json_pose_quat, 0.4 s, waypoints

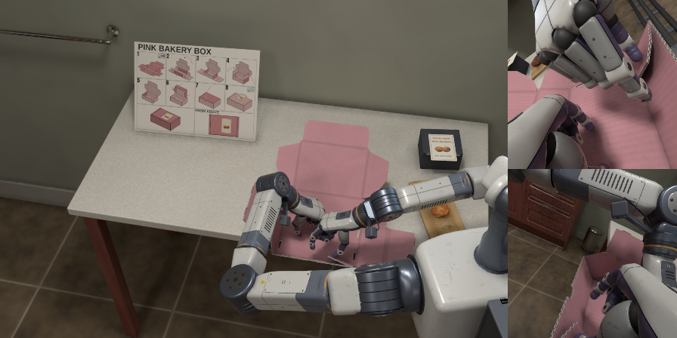R 390 266 66, -15 29 -95, 41 89 21, 32, tips 15 15 124, 15 80 126, 6 44 74, -10 40 66, -21 39 59. L 493 287 18, 1 2 -100, 2 100 2, 29, tips 15 -16 124, 15 -77 125, 6 -44 74, -10 -40 66, -21 -39 60. Camera -699 514 1540, 69 -5 -72, -12 -99 -5
{"right": {"position": [0.390, 0.266, 0.066], "rotation": [0.103, -0.201, -0.965, -0.130], "gripper": 0.032, "thumb": [0.015, 0.015, 0.124], "index": [0.015, 0.080, 0.126], "middle": [0.006, 0.044, 0.074], "ring": [-0.010, 0.040, 0.066], "little": [-0.021, 0.039, 0.059]}, "left": {"position": [0.493, 0.287, 0.018], "rotation": [0.005, 0.011, 1.000, 0.010], "gripper": 0.029, "thumb": [0.015, -0.016, 0.124], "index": [0.015, -0.077, 0.125], "middle": [0.006, -0.044, 0.074], "ring": [-0.010, -0.040, 0.066], "little": [-0.021, -0.039, 0.060]}}

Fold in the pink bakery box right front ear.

{"right": {"position": [0.388, 0.268, 0.062], "rotation": [0.103, -0.203, -0.965, -0.131], "thumb": [0.016, 0.015, 0.125], "middle": [0.007, 0.044, 0.075], "ring": [-0.010, 0.040, 0.067]}, "left": {"position": [0.493, 0.287, 0.006], "rotation": [0.000, 0.011, 1.000, 0.022], "gripper": 0.034, "index": [0.014, -0.086, 0.126], "little": [-0.020, -0.038, 0.060]}}
